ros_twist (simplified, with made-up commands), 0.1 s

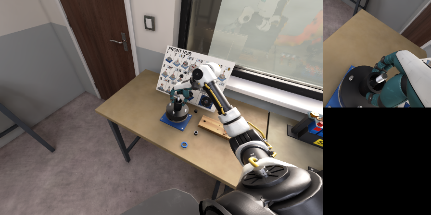R 498 -360 135, -8 12 -99, 85 53 0, 37, tips 15 19 124, 24 71 125, 7 71 125, -10 43 56, -22 42 51. Base. Head -27 46. Camera 69 -42 653, 61 -31 -73, -45 -89 0

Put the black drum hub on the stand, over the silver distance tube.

twist: {linear: {x: 0.003, y: 0.001, z: -0.017}, angular: {x: 0.00, y: 0.00, z: 0.00}}
gripper: {position: 0.022}
thumb: {thumb_x: 0.000, thumb_y: 0.000, thumb_z: 0.000}
index: {index_x: 0.000, index_y: 0.000, index_z: 0.000}
middle: {middle_x: 0.000, middle_y: 0.000, middle_z: 0.000}
ring: {ring_x: 0.000, ring_y: 0.000, ring_z: 0.000}
little: {little_x: 0.000, little_y: 0.000, little_z: 0.000}
cmd_vel: {linear: {x: 0.000, y: 0.000}, angular: {z: 0.00}}
head: {pan: 0.00, tilt: 0.00}
